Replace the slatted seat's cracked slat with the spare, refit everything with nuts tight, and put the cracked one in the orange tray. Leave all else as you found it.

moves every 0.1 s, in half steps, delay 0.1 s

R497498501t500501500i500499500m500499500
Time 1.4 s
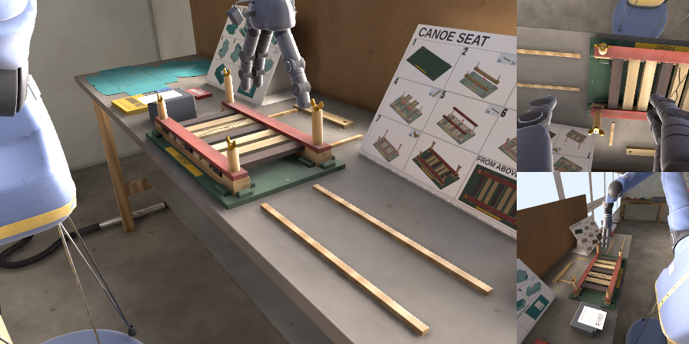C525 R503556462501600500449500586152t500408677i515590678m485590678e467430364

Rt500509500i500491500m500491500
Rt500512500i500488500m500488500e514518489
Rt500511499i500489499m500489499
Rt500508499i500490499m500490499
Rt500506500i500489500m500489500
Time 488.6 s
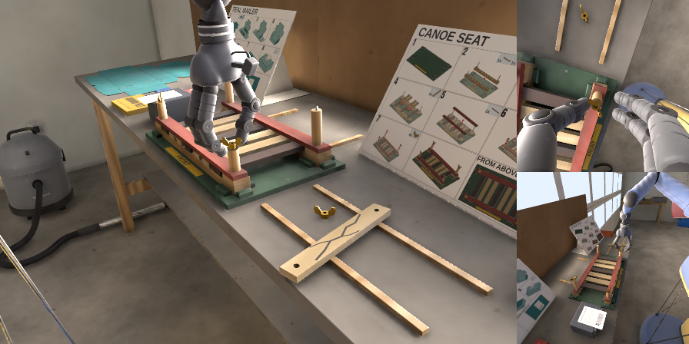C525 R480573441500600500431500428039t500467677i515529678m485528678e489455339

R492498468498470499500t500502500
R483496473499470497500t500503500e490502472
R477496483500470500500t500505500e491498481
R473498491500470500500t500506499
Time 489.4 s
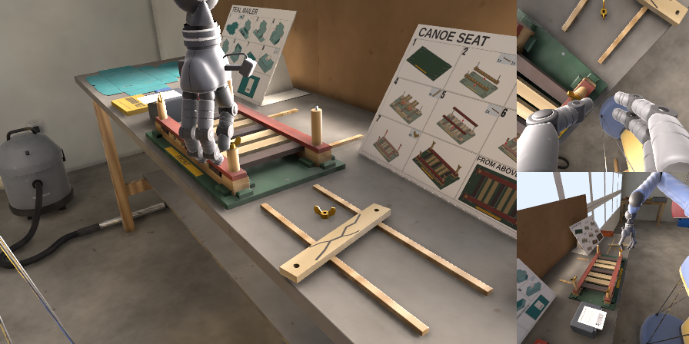C525 R474573436501600501465501406032t500473676i515529678m485528678e487454334

R502498531500468500500t500498500
R511500531500468500500t500496501e506494527
R521500527500470500500t500494501
R530498522500470500500
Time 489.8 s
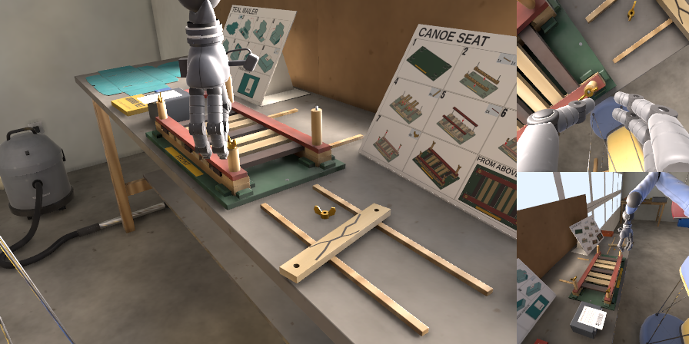C525 R476573442500600500487500401031t500475675i515529678m485528678e488453340

R534498512500470500500t500494502
R536498502501470498500t500495501
R534496493501470498500t500497501
R530496485501470498500
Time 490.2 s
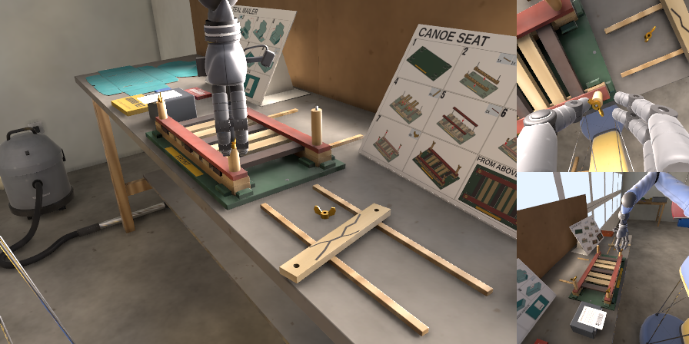C525 R484573443500600500512500401039t500466677i515529678m485528678e489453341

R521496476500470500500t500501500e492504473
R514498473500470500500t500503500
R503498473500470500500t500504499
R494498473498470499500t500506499
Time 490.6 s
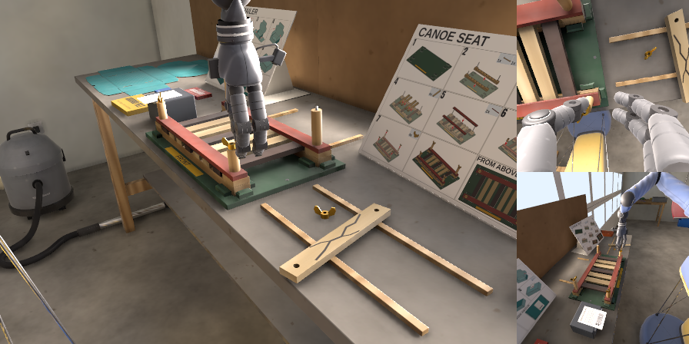C525 R488573438500600501534501406041t500465678i515529678m485528678e487454335

R485498480498470499500
R473500486498468499500t500505499
R468498497500468500500t500503499e497498497
R469498506500468500500e499494506
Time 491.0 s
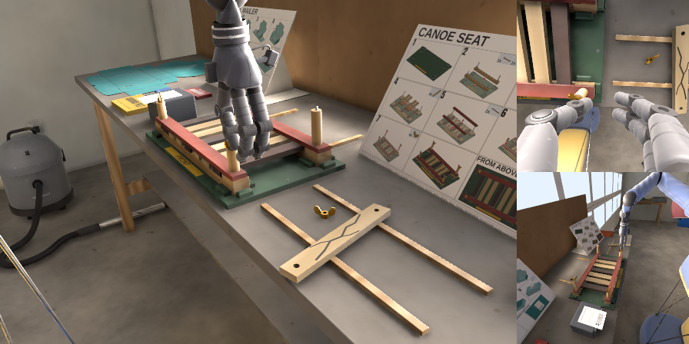C525 R485573435500600500553500415032t500473676i515529678m485528678e486454333

R474498519500468500500e503490519
R479500528500468500500t500497501e507494529
R489500535500470500500t500495501
R497498538500470500500
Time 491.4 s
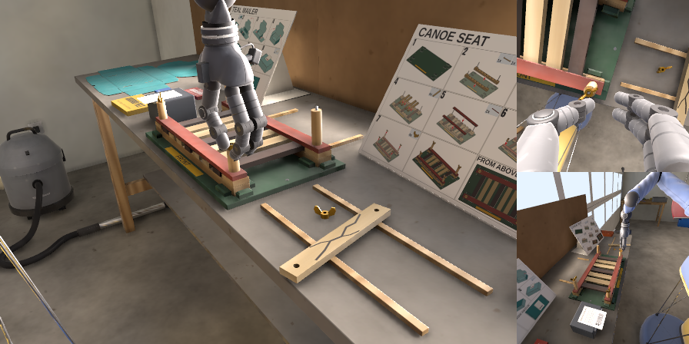C525 R481573440500600500571500429031t500474675i515529678m485528678e487451338

R508498536500470500500t500494502
R514496534500470500500t500495501
R510496522500482500500
R503498508
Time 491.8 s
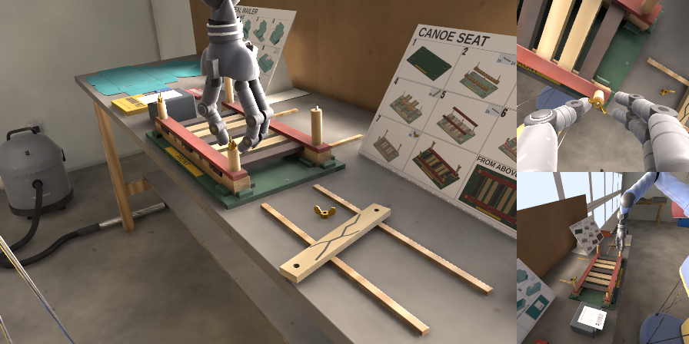C525 R484573446500600500583500444038t500468677i515529678m485528678e489450345

R499498502501500498500
Rt500501500
Rt500502500
R503498503500494500500t500503500
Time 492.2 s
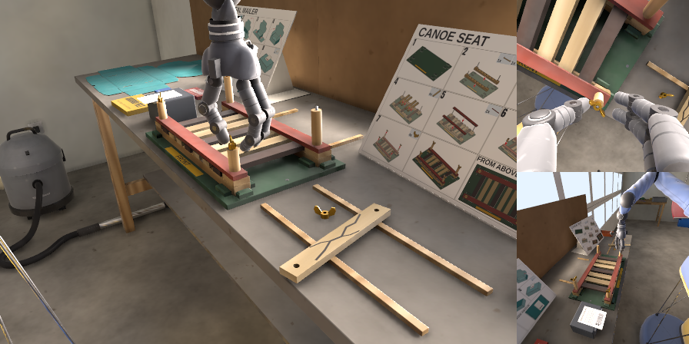C525 R484573446500600500583500444039t500467677i515529678m485528678e489450345

R518498510500482500500t500503500
R521498511500480500500t500503500
R514498508500488500500t500503500
R497498501t500504499
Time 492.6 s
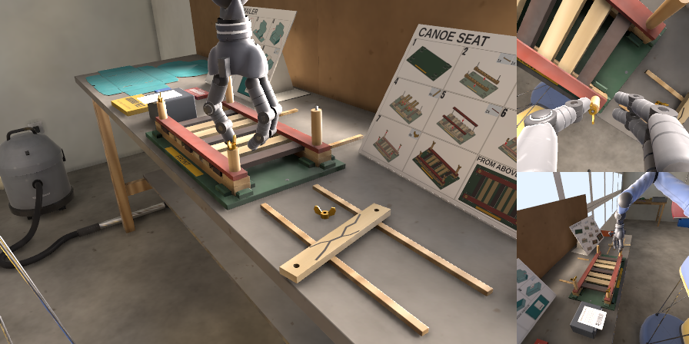C525 R487573448500600500589500453037t500468677i515529678m485528678e489451346

R482502497e499500497
R470504494
R464506493
R468504493t500499500
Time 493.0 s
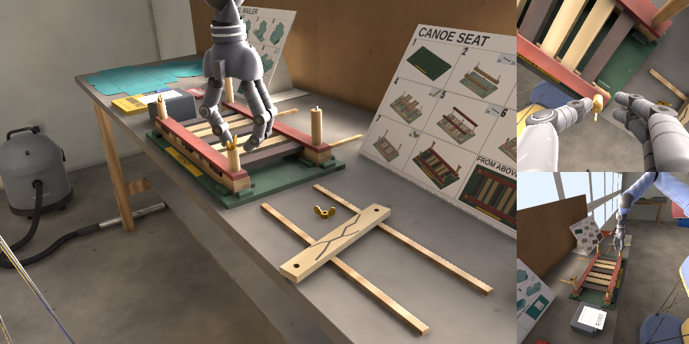C525 R483575447500600500589500454034t500472676i515529678m485528678e489450346

R482502497
hold
Rt500499500
hold
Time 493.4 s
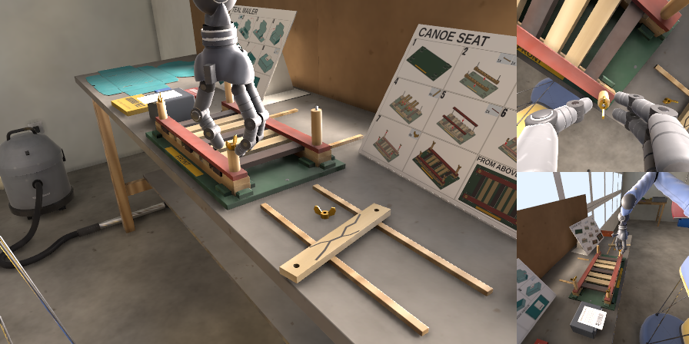C525 R481575446500600500589500454035t500470677i515529678m485528678e489451346

hold
R499496502500498500500t500505500i500494500m500496501
R502496501500496500500
R500498500500496500500t500505500i500494500m500495500
Rt500505500i500494500m500494500
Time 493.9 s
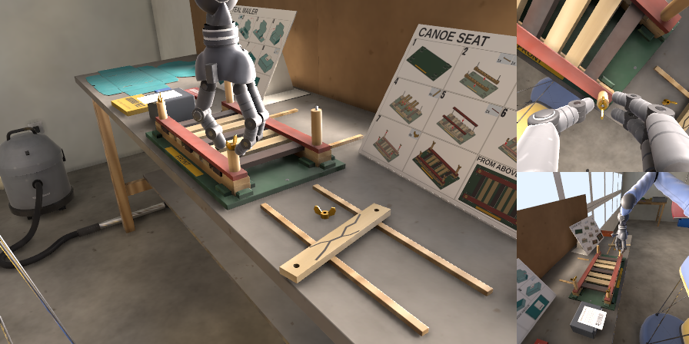C525 R481575446500600500590500456026t500475676i515523678m485524678e489451346

R497498501t500505500i500494500m500494500
Rt500505500i500494500m500495500
Rt500505500i500494500m500494500
Rt500505500i500494500m500494500
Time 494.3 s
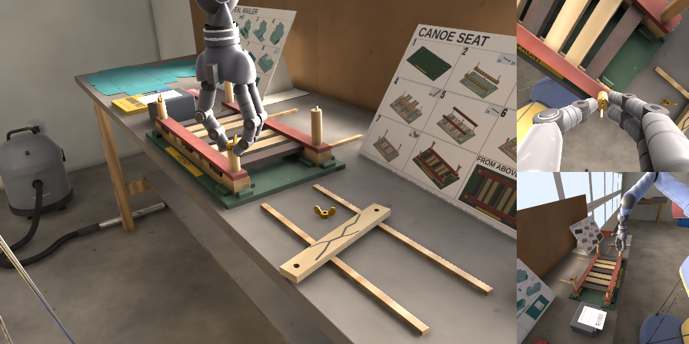C525 R481575446500600500590500456014t500480677i515516678m485518678e489451346

Rt500499500i500494500m500494500
Rt500499500i500494500m500494500
Ri500494500m500494500
R497498501500506500500t500501499i500498499m500497499
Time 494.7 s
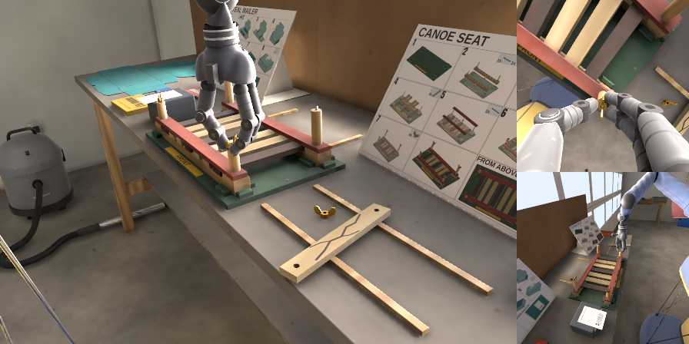C525 R481575446500600500590500456008t500480677i515511679m485512679e489451346

R497496501498538499500t500508497i500495497m500496497
R496498500498574499500t500516494i500490495m500491495e502506496
R497498503501596498500t500520492i500487494m500486494
R497496501501600498500m500484493e501508492
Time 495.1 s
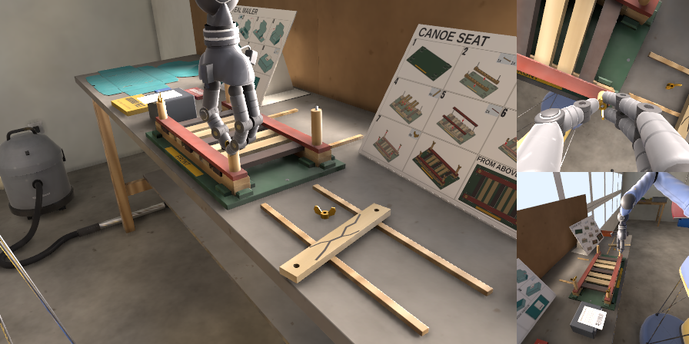C525 R481575446500600500562500421003t500483676i515507677m485511678e490452346

R497496501500598500500
R497498501500598500500m500483492
R497498501500598500500e504516495
R497496501498598499500
